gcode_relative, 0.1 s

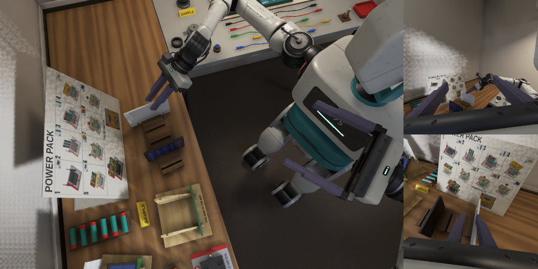R 509 -430 157, 71 -8 -70, -11 -99 0, 30. L 339 -9 437, 37 -93 -2, -90 -37 23, 128. Base. Camera 631 16 895, -24 -31 -92, -80 59 1

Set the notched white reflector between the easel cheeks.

T1 G91 G1 X-0.2 Y-5.8 Z-2.7 A-0.3 B-0.1 C-1.1 S29.7
